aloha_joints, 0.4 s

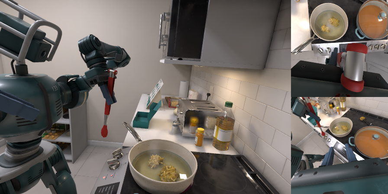R joints 141 74 -107 110 -41 68 -28, 401 -213 369, 30 73 -61, 93 -37 1, 36. L joints 133 30 -91 112 -74 92 85, 392 71 318, 43 1 -90, 4 -100 1, 13. Torso joints 424. Base. Camera 691 -378 470, -34 91 -24, 93 36 6
[2.313, 0.515, -1.593, 1.960, -1.283, 1.598, 1.479, 0.12, 2.466, 1.287, -1.872, 1.912, -0.718, 1.194, -0.493, 0.32, 0.424, 0.000, 0.000, 0.000]

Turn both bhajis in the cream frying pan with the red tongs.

[2.314, 0.515, -1.592, 1.959, -1.283, 1.599, 1.479, 0.08, 2.466, 1.287, -1.872, 1.913, -0.718, 1.194, -0.493, 0.32, 0.424, 0.000, 0.000, 0.000]
